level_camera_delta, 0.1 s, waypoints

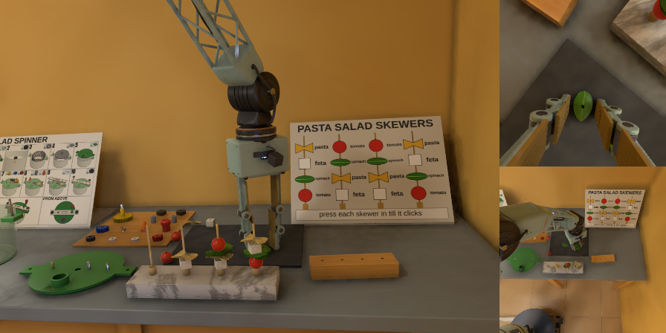R 6 370 906, 0 100 0, -93 0 -38, 45. Base. Camera 404, -1 21 98, 100 6 0

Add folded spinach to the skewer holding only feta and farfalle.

R500500500501499500460 B500500500
